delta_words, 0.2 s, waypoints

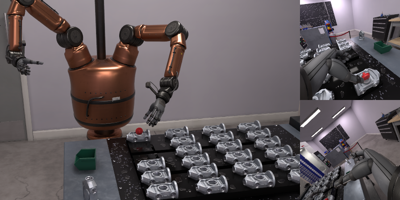R -519 429 1670, 94 6 -32, -33 3 -94, 81, tips 13 -10 103, 18 89 104, 3 90 105, -11 90 102. L -8 647 1572, -61 76 -21, -21 10 97, 69, tips 13 2 105, 18 -80 105, 3 -80 105, -10 -81 102. Camera 747, 0 33 94, 100 -1 0

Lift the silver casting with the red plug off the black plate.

R right 0 L left 4 down 10 away 2 tipnear 1t500500500i500500500m500499500r500500500
